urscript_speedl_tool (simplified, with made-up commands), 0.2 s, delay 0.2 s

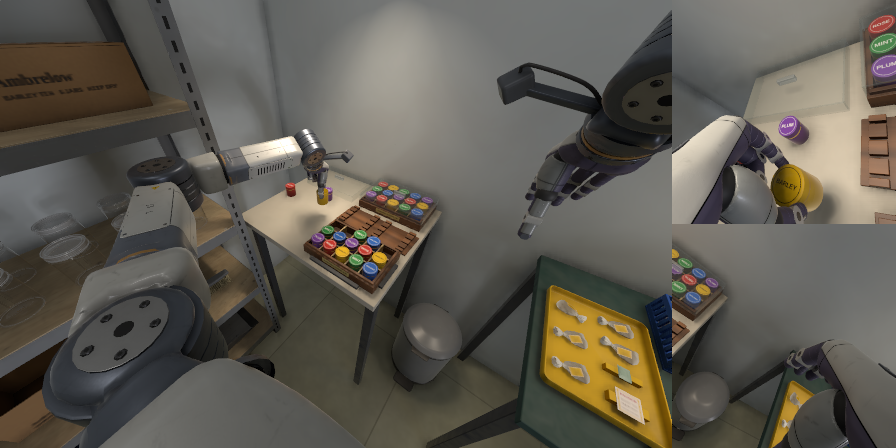R 301 208 275, 0 100 0, 64 0 77, 96, tips 15 -12 123, 21 106 124, 4 106 125, -13 107 122, -28 104 102. L -47 422 677, -1 100 0, -9 0 -100, 23, tips 15 -20 124, 15 -71 126, 7 -45 63, -10 -41 57, -22 -42 51. Base. Camera 543, 0 65 76, 100 0 0

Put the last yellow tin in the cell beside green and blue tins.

right: speedl(in_tool([0.000, 0.000, 0.000, 0.00, 0.00, 0.00]), a=5)
right: rq_move(0)
right: set_thumb([0.000, 0.000, 0.000])
right: set_index([0.000, 0.000, 0.000])
right: set_middle([0.000, 0.000, 0.000])
right: set_ring([0.000, 0.000, 0.000])
right: set_little([0.000, 0.000, 0.000])
left: speedl(in_tool([0.134, 0.183, 0.006, -0.01, 0.01, -0.27]), a=5)
left: rq_move(235)
left: set_thumb([0.000, 0.000, 0.000])
left: set_index([0.000, 0.000, 0.000])
left: set_middle([0.000, 0.000, 0.000])
left: set_ring([0.000, -0.012, -0.007])
left: set_little([0.000, 0.000, 0.000])
set_base([0.000, 0.000, 0.00])
